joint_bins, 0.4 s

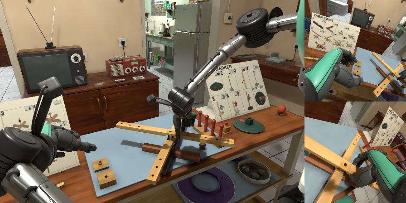R joints 81 18 -121 87 57 -87 150, 442 -129 117, 4 0 -100, 38 -92 2, 24, tips 15 29 124, 23 68 125, 6 68 124, -10 42 56, -22 41 51. L joints -1 22 20 108 70 -74 15, 443 263 284, 7 -79 -62, -100 -9 0, 48, tips 15 -15 124, 21 -78 125, 4 -78 125, -12 -79 122, -27 -81 109. Torso joints 428. Base. Camera 62 443 552, 61 -68 -40, -75 -66 -2

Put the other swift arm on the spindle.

118 127 133 122 118 125 128 24 128 128 128 128 128 128 128 128 128 128 128 128 128 128 128 128 128 128 128 128 128 128 127 128 128 128 128 128 128 128 128 128 128 128 128 128 128 128 128 128 128 128
